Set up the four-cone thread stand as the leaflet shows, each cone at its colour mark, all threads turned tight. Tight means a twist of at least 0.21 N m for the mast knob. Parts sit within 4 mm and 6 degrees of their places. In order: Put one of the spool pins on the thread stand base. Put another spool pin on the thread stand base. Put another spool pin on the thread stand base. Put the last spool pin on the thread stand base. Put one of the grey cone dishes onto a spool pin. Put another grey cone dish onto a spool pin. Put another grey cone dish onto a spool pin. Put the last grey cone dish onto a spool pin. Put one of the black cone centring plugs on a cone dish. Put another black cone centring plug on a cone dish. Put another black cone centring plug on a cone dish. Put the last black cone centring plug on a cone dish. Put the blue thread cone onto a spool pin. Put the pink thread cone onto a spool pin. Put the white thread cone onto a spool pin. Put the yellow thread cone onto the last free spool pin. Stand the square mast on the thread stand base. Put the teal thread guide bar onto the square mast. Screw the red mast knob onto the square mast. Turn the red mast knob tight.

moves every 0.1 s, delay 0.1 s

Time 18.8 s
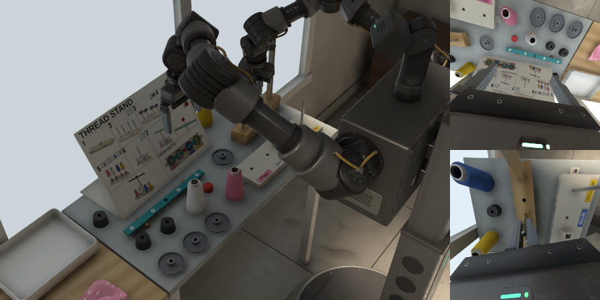C543 R530792639507598516591500458009e580700636 L473751550500600500437500422110e494674492

R522496479
R531504471
R537508465e511494509
R540509462
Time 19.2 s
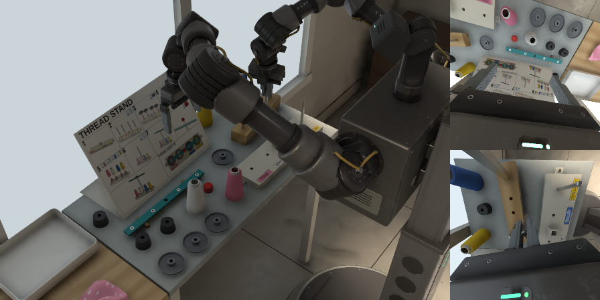C543 R539791630507598516591501458009e585695639 L473751551500600500437500422110e494674492

R538509463
R532510469
R522512479
R513513488
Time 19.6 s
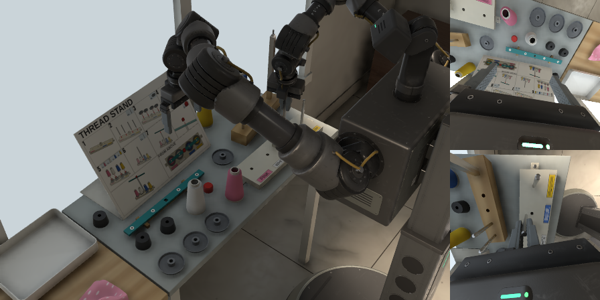C543 R553794616507598516591501458009e587695641 L473751550500600500437500422110e494673492

R505510494
R501506498
hold
R500501500
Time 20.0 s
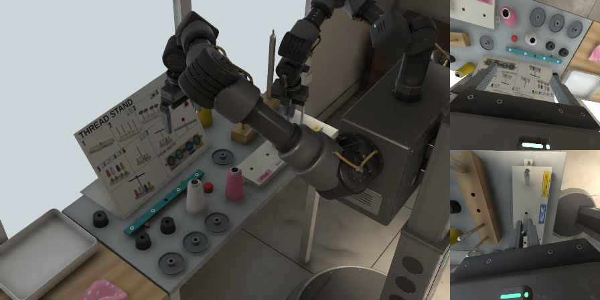C543 R555798614507598516591500458009e585697641 L473751551500600500437500422110e494673492

hold
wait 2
R501503500
R502507501
R501510501
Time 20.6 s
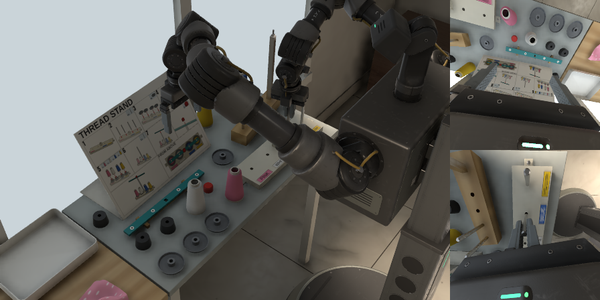C543 R555799614508598516591500458009e585698641 L473751550500600500437500422110e494673492

R500510501
R500510500
R500511499
R500509500
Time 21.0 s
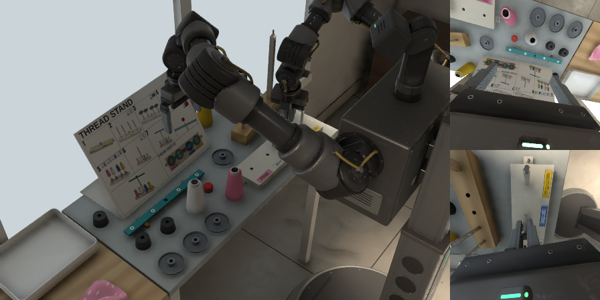C543 R555803615508598516591500458009e584701641 L473751551500600500437500422110e494673492

R500507500
R500504500
hold
hold
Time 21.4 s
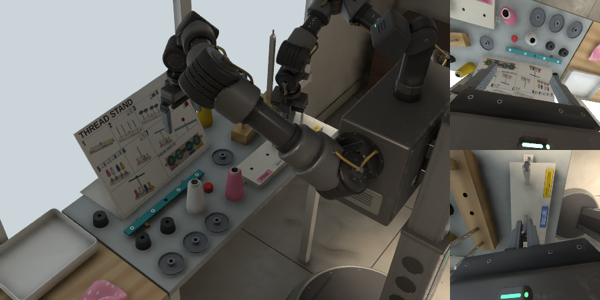C543 R555805615508598516591500458009e583703641 L473751550500600500437500422110e494673492

hold
R500503500499500500527
hold
hold
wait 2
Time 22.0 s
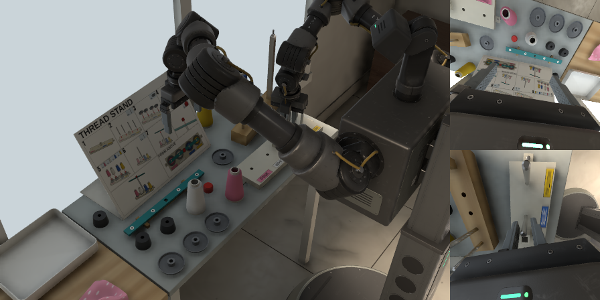C543 R555806615508598516591500458032e583704642 L473751550500600500437500422110e494674492

hold
R501498500
R500492500
R499484500
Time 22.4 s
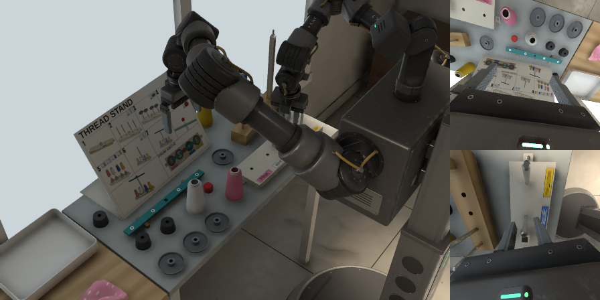C543 R555806615508598516591500458036e583704642 L473751550500600500437500422110e494673492

R497471501e508476496
R493461503e511469494
R483460508
R472467513
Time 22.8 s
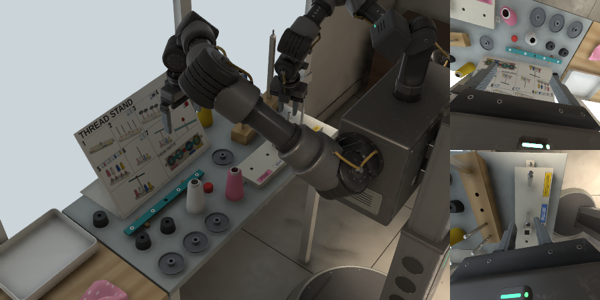C543 R553794616507599516591500458036e586695641 L473751550500600500437500422110e494674492

R460479519
R452490523
R450497524
R453500521
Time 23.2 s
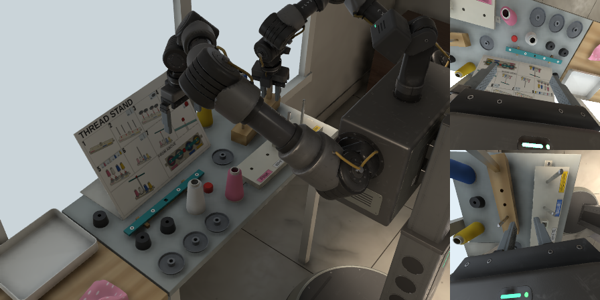C543 R537786623508599515591499458036e584691636 L473751551500600500437500422110e494674492

R464504517
R476508512501500501500
R488510506
R495509502
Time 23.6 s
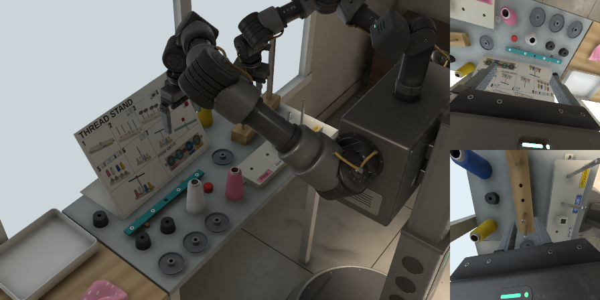C543 R524788629508599515591499458036e576696629 L473751550500600500437500422110e494674492

hold
R500502500
hold
hold
R500506500
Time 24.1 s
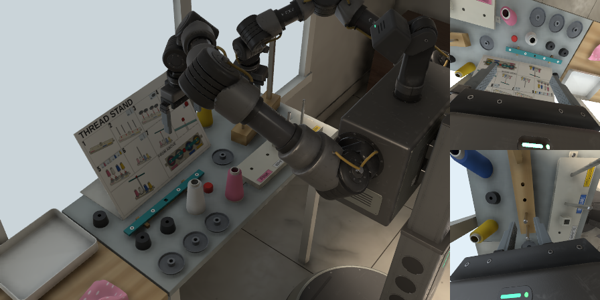C543 R523790630507598516591500458036e575698628 L473751550500600500437500422110e494674492

R500513499
R500522499
R499528499
R500529499
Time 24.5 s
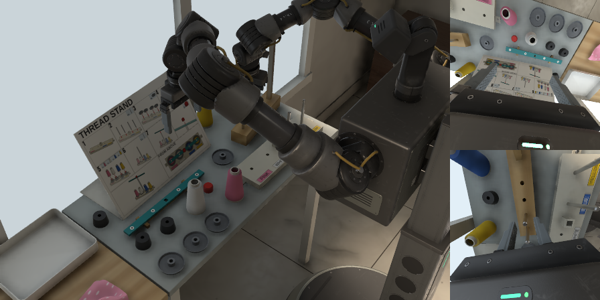C543 R523796629507598516591500458036e574701629 L473751550500600500437500422110e494674492

R500523500
R500515500
R500509500
hold
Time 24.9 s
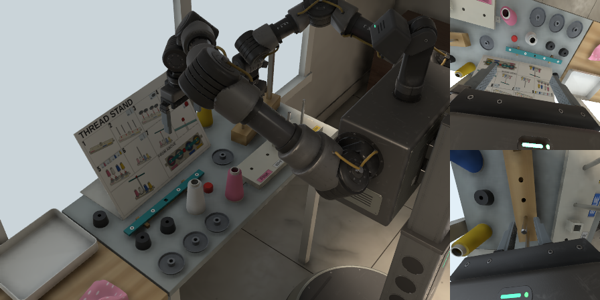C543 R523804629507598516591500458036e572707629 L473751551500600500437500422110e494674492

R500501500
hold
R500500500500500500464
hold
hold
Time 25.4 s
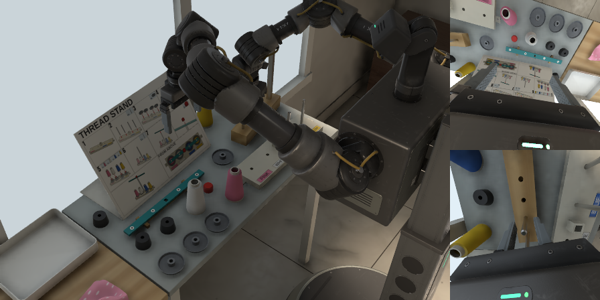C543 R523805629507598516591500458032e572708629 L473751550500600500437500422110e494674492

hold
hold
hold
R501496500
R501489500
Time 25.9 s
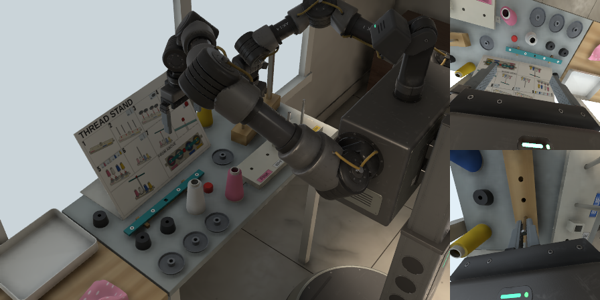C543 R523805629507598516591500458009e572708629 L473751550500600500437500422110e494674492

R500478500
R500466499
R502464496
R504470491
